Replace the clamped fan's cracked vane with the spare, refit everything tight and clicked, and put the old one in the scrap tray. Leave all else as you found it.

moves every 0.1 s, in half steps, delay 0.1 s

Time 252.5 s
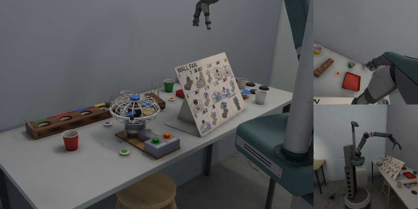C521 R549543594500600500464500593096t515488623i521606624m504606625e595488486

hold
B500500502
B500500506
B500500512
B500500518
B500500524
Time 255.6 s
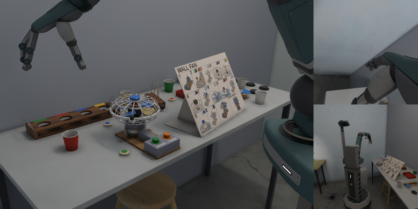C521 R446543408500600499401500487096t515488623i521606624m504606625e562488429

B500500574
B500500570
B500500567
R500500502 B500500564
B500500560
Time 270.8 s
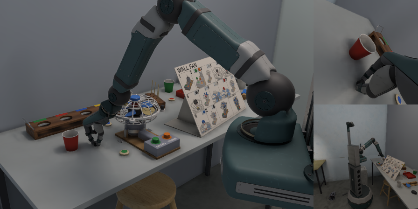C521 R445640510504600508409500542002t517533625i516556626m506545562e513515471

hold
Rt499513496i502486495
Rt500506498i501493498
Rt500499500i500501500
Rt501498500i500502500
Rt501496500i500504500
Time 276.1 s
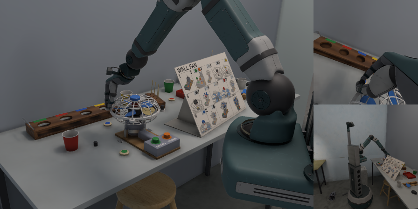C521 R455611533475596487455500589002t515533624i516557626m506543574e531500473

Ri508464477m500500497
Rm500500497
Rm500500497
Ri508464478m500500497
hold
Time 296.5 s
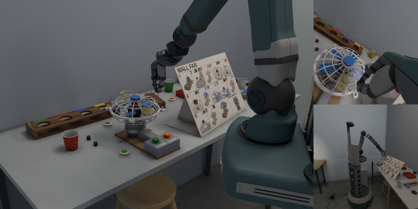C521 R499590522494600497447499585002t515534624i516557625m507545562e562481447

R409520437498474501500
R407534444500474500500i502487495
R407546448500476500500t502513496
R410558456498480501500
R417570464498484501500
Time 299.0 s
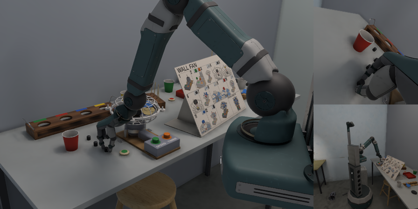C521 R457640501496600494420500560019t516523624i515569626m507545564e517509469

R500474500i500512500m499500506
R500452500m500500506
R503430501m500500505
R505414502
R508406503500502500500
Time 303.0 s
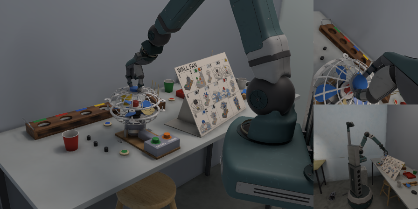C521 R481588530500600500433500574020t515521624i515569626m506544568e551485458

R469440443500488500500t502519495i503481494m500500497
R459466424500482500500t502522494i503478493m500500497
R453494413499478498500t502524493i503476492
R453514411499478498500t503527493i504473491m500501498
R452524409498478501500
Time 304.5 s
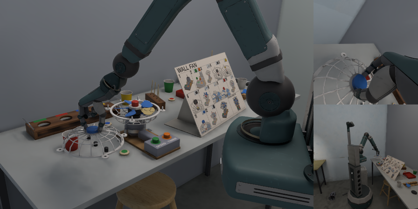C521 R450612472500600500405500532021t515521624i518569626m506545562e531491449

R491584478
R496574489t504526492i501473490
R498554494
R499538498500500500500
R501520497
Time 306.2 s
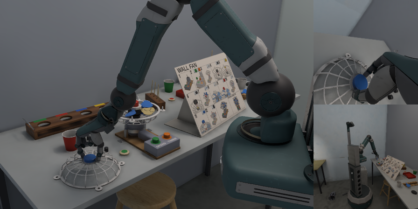C521 R449631469500600500405500530031t517514624i515577626m506545565e518501452

Ri501506499m500499507
Rt499502500i500499500m500500505
R500498500i500497500
R500482500i500496500
R501464504m500500501
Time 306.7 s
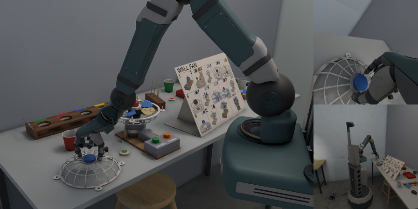C521 R449630469500600500405500530033t515514624i515581625m506543573e519500451

R508442516497510503500
R516428530493520505500
R524432544490526508500
R529446553489532511500
R531456559490534513500
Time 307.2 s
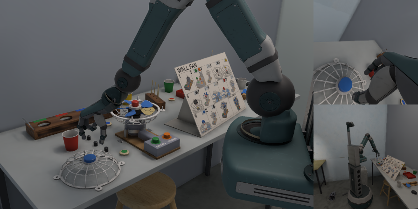C521 R453614476494600495410497544032t515514624i515580625m506543574e532490451

R533462558490534513500
R533466558490534513500
R534470560490534513500
R532472560490532513500
R533474558490532513500
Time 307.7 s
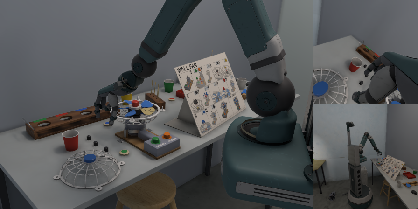C521 R461604491479597489430493571032t515514624i515580625m506543574e542486452

R533476558491532514500
R533478558491532514500
R534478560491534514500
R536480559491532516500
R536482559491532516500
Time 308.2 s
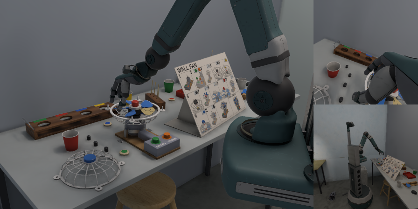C521 R469598506462592488456493590032t515514624i515580625m506543574e548484454

R536484559491532516500
R536488559492532518500
R536494559492532518500
R537502561492532518500
R536514559492530518500
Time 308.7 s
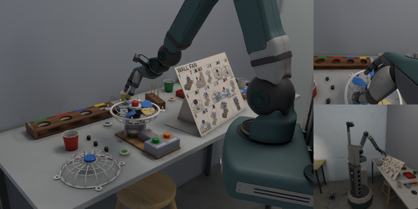C521 R476594520446584494483496598032t515514624i515580625m506543574e551484456

R530538549495524515500
R523558536496518512500
R512560521498510507500
R507550508
R504530500
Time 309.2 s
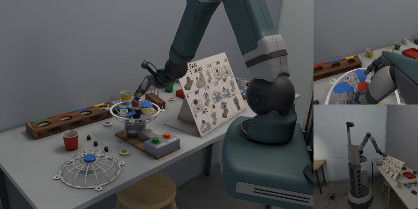C521 R482606531436576502503500600032t515514624i515580625m506543574e544491469

hold
hold
hold
Rt500504500i500495500
hold
Rt500504500
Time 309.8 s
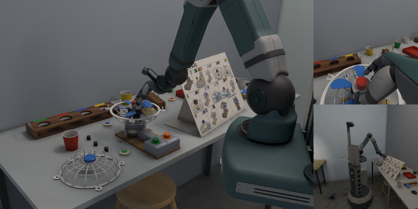C521 R482608531436577502503500600030t515516624i515578625m506543574e543492470

Rt500504500i500496500
Rt500504500i500496500
Rt500504500
Rt500504500i500496500
Rt500504500
Rt500504500i500497500
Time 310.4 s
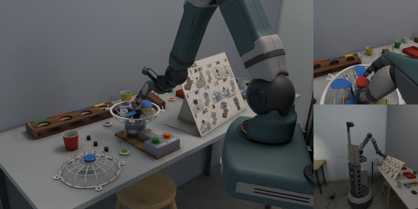C521 R482608531436577502503500600017t516524624i516570625m506543574e543492470

Rt500504500i500497500
Rt500504500i500497500
Rt500505500i500497500
Rt499500500i499497501
Ri499496500
Rt500509498i500494499
Rt502526492i503480492m500500497
Rt504538484i506468485
Rt503530488i505475489m500500497
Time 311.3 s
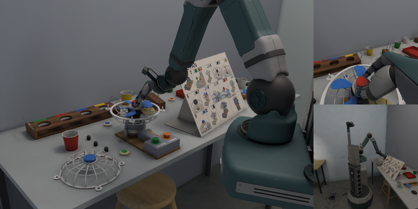C521 R483608531436577502503500600011t515528624i515565625m506543573e543492470

R497498503500494489500t502522493i503482494m500500497
R491496505502480471500t502522493i502480493m500500497
R489494504504470460500t503527490i502476490m500500497
R489496504506464459500t503531487i504473488m500500497
R491496504506462461500t504535485i506469486m500500497
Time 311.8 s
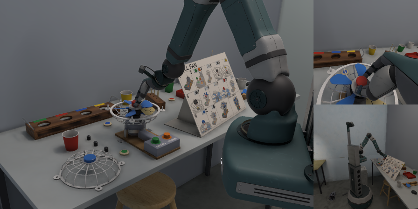C521 R482608531454589494487500599010t516529624i516565625m507543568e545490468

R488496502510460464500t505538482i503466483m500500497
R488496502511460468500t507538481i499464480m500500497
R493498503514460471500t510538481i504464481
R494498500515458473500m500501498
R494498500518458474500
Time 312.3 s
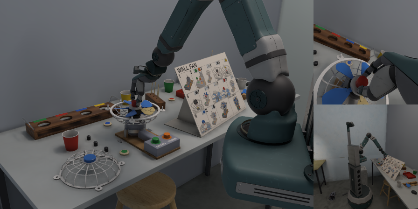C521 R482608531484598492455500589009t512530624i517564625m507544564e544491468

R495500498518458476500
R495500498519458478500
R495500498522458479500
R496500495524456480500
R496500495525458482500
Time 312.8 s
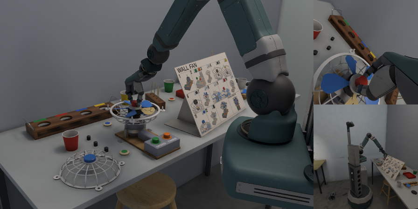C521 R481608531508599510422500562010t516530624i516564625m507545563e542491467

R498500494528458483500
R500502494531458486500
R499502492534460487500
R500502494526470490500
R500500496513486495500
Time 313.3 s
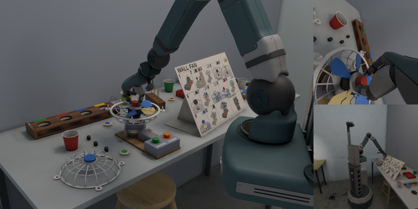C521 R481608531512591540404500529009t516530624i516564625m507545563e542490465

R499500498
hold
hold
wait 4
Rt503525491i504478491
Rt500504499i500496499
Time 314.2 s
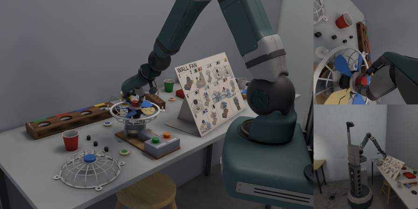C521 R481608531512589543403500525010t516530624i516564625m507545563e542490465

Rt500498500i500502500
Rt500497500i499504500
Rt501491499i500508500m500500502
Rt501484499i500517500m500499506
Rt500487500i500511501m500498507
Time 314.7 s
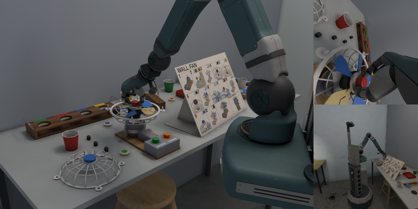C521 R481608531512589543403500525023t516520624i516573625m507544565e542490465

Rt499493500m500499507
Rm500500505
Rt499501501m500501504
R500500500498502501500
R502500499495508504500
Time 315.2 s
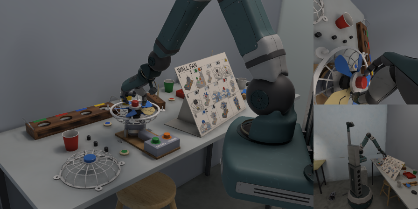C521 R481608531512590543403500526033t515514625i516580626m507544574e542490465

R502498499491512505500t500501500
R502498499490514506500
R503500501488514507500
R503500501488516507500
R503498501490516506500
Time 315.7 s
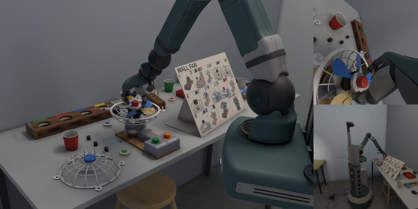C521 R482608530511594532408498538032t515515625i516580626m507544574e543490465

R502498499490514506500
R502498499490514506500
R503500501490516506500
R503500501490516506500
R504500500490516506500
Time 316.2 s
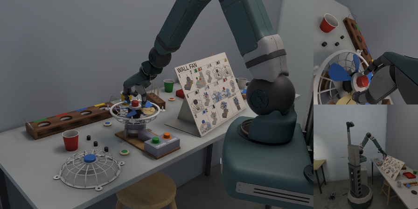C521 R482608530509597521414497551032t515515625i516580626m507544574e543490465

R504498499490516506500
R502498499490516506500
R503500501490514506500
R503500501490514506500
R502500499490516506500
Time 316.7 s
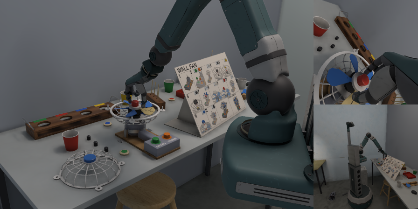C521 R483608529505599510423498564032t515515625i516580626m507544574e544490466

R504500499490516506500
R504500500490516506500
R503498501490516506500
R501498491491512505500
R498498467496500501500
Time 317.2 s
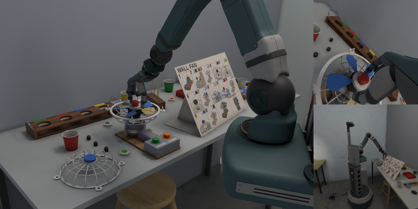C521 R483608528500600500433500574032t515515625i516581626m507544574e544489465

R500500451500494500500
R507500452500494500500i500496500
R519500471i499495500
R528500500500504500500i500498500
R533500524500510500500
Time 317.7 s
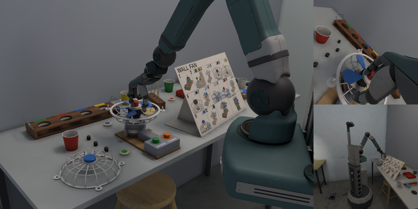C521 R487608520500600500431500573031t515515625i516577626m507544574e547487461

R529500542500512500500i500502500
R519500555500512500500i498507500
R501502553i498512500
R485504534i498513500
R473500502499496498500i500503500
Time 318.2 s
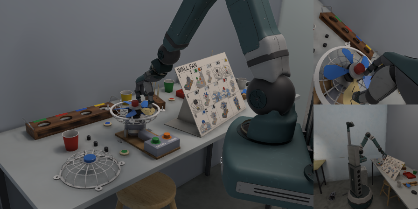C521 R489608530500600500437500578033t515515625i515581625m507544574e547489465

R469498476500490500500i500499500
R471500458500488500500
R480500448500490500500i501495500
R497500449500492500500i502490500
R515500468500498500500i501490500
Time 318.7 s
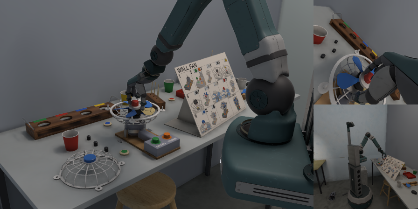C521 R484608521500600500430500572033t515514625i515581625m507544574e546488462

R528500500500506500500i501496500
R533502524500510500500i500500501
R529500542500512500500i500502500
R521502554500512500500i498508501
R503504552i498513501
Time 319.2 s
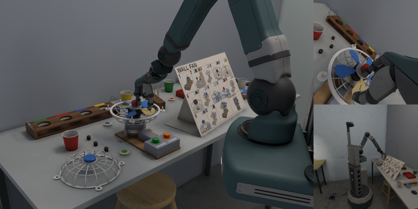C521 R491607526499600501436499577028t515515625i516571625m507544574e548487463

R483504533i498513501
R472500500499496498500i500503500
R469498476500490500500i500499500
R471498460500488500500i501497500
R477500453500490500500i501494500
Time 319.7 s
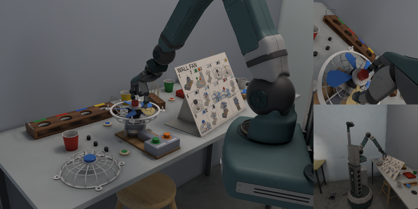C521 R484608526500600500433500574036t515515625i514587626m507544574e545489464

R490500468i502490500
Ri501490499
hold
Ri500497499
R502500493i499500500
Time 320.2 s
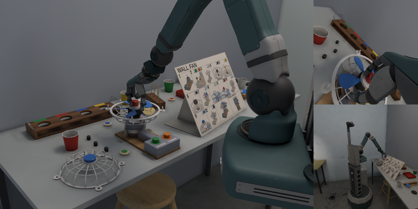C521 R483608522500600500431500572030t515514625i516576625m507544574e545488463

R508500482500498500500i499503501
R517498483
R528498500500504500500
R533500524500510500500i500501500
R532502543500512500500
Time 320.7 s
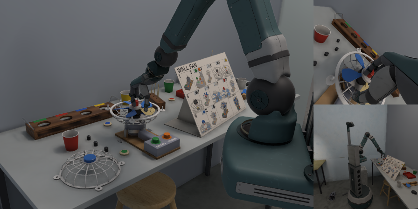C521 R488607521500600500433500574029t515515625i517573626m507544574e548487461

R522502556500512500500i498507500
R501504553497508499500i498513500
R481504533497502499500i499513500
R467500502500494500500i500503500
R464498486502490499500i501499500
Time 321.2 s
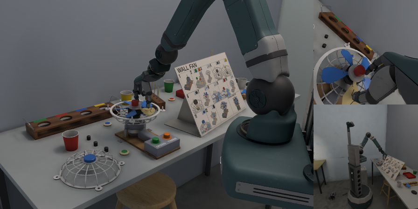C521 R487608530500600500436500576033t515515625i515582625m507544574e546489466

R479500489i501497500
Ri501497500
Ri500497500
Ri500497500
R497500493500500500500i500496500
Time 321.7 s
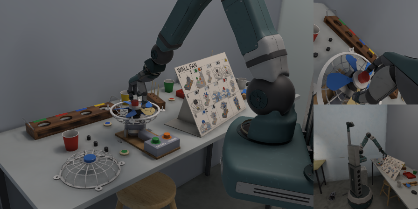C521 R484608529500600500433500575033t515514625i515581625m507544574e545489465

R493498477500496500500
R497498465500494500500i501495500
R511498461
R527498470i501492500
R539498489500504500500i499492500
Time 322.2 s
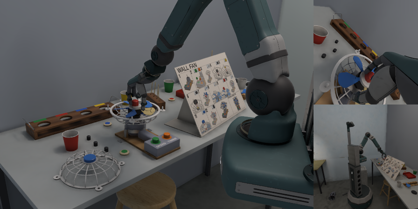C521 R485607521500600500431500573032t515514625i517579625m507544574e547487461

R538500509500508500500i499495500
R528500528498510501500i498499500
R511500539500508500500i499502500
R490500540500504500500i499505500
R474502532i499508501
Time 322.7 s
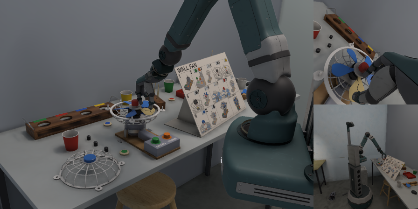C521 R490607527500600500436500577027t515515625i515569625m507544574e548488463

R460502513500496500500i499511501
R460502492499492498500i501510501
R473500470499490498500i502504500
R489498461500492500500
R509498462i501497500
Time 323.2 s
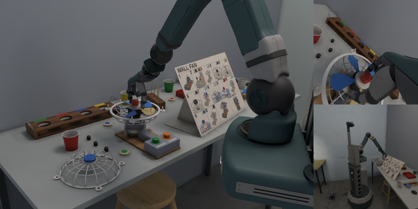C521 R483607525500600500432500573035t515515625i515586626m507544574e545488463

R525500471i501495500
R538500487500504500500i500492499
R540500510500508500500i499492499
R532500533500510500500i499496499
R512500542500508500500i498501500
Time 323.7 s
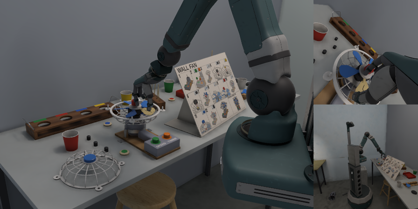C521 R491607523500600500434500575029t515514625i517573624m507544574e549486461

R489502543i498505500
R472502532i497509501
R461502515500496500500i499512501
R458502493499492498500i500510501
R472500472499492498500
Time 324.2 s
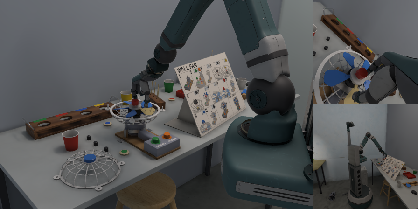C521 R484607528500600500434500575033t515515625i513583625m507544574e545489465

R490500463500492500500i502500501
R509500462i502497501
R525500471500500500500i501494501
R536500488500506500500i500493500
R539500511500508500500i499494499
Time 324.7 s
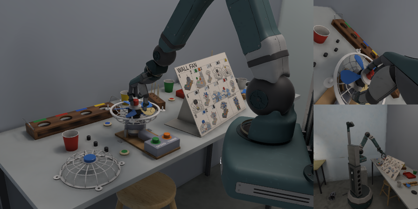C521 R487607520500600500432500573032t515514625i517580626m507544574e548487461

R527500530500510500500
R510500541500508500500i499502500
R489500543i498505500
R473502534i499508501
R461504515499496498500i500510501
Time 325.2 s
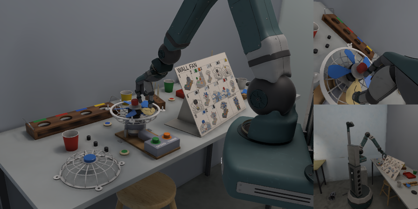C521 R489607529500600500436499577031t515515625i514577625m507544574e547488464

R462502491499492498500
R475498473500492500500i501502500
R493498464500494500500i501499500
R511500463i501497500
R526500473i500495500
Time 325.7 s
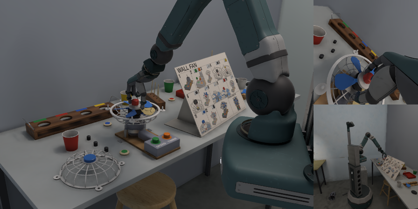C521 R484607522500600500431500573035t515514625i516584626m507544574e546488462

R537500490500504500500i499495500
R539500511500508500500i498496500
R527500530500510500500
R510500541500508500500
R489500543i499505500
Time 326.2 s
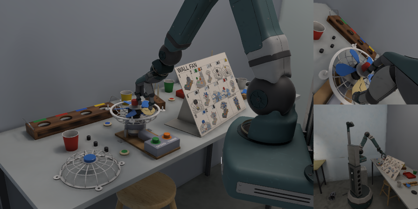C521 R491607525500600500435500576029t515514625i515573625m507544574e549487462

R470502538i500508500
R451502528500496500500i500507500
R451500517500494500500i501504500
R471498509i501501500
Ri501499500
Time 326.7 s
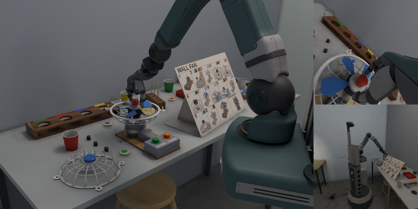C521 R481607531500600500434500575033t515515625i515581625m507544574e544490467

hold
hold
Rt500505500i500495500
hold
R498500501i500495500
Rt500504500i500495500
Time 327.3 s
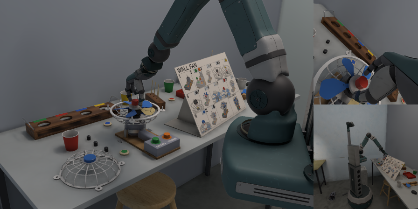C521 R481607531500600500434500575027t515518625i515576625m507544574e543490467

Rt500504500i500495500
Rt500504500i500495500
Rt500504500i500495500
Rt500505500i500495500
Rt500505500i500495500
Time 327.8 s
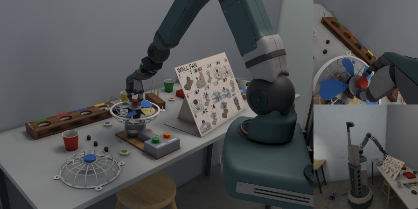C521 R481607531500600500434500575018t515523625i515569625m507544574e543490467

Rt500505500i500495500
Rt500505500i500495500
Rt500502499i500498499
Rt500507498i501493498m500500499
Rt501513496i502487496m500500497
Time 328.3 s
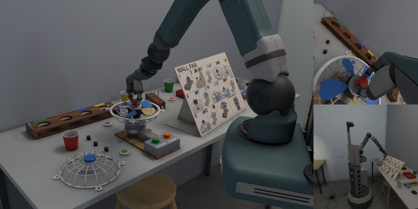C521 R481607531500600500434500575012t516527624i515565625m507544574e543490467

Rt501516495i502485495
Rm500500497
R501500502t501515496m500500497
Rm500500497
Rm500500497
